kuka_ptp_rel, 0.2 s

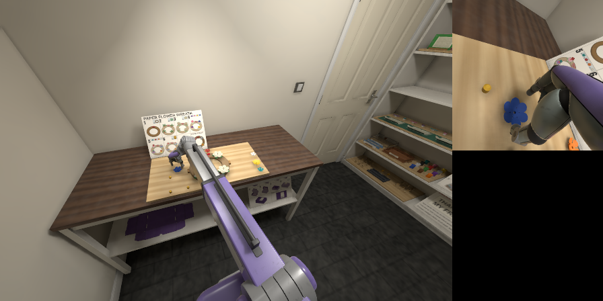R joints -6 92 198 25 -64 -46, 791 164 63, 0 0 -100, 69 72 0, 34, tips 15 11 122, 15 84 123, 6 36 86, -9 32 78, -18 32 70. Torso joints 593. Base. Camera 36 138 735, 72 -30 -62, -38 -92 0

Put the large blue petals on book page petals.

PTP_REL {A1 -0.01, A2 -0.70, A3 0.4, A4 0.14, A5 0.63, A6 -0.32}
GRIP(33.4)
